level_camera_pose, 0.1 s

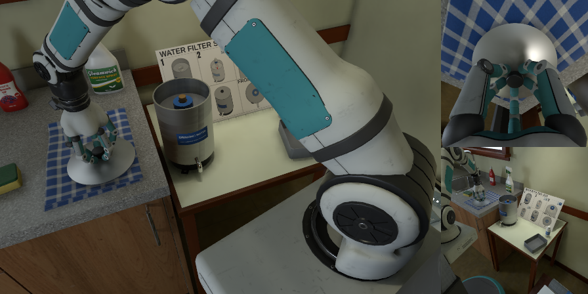R -333 531 548, 0 100 0, 100 0 9, 32, tips 0 -24 146, 24 -8 146, 14 19 146, -14 18 146, -22 -7 146. Base. Camera 741, -2 69 72, 100 4 0
R417633387500600500600500509032t500500500i500500500m500500500r500500500l500500500 B500500500

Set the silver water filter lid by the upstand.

R417633387500600500600500509050t500493500i507498500m505507500r495508500l490497500
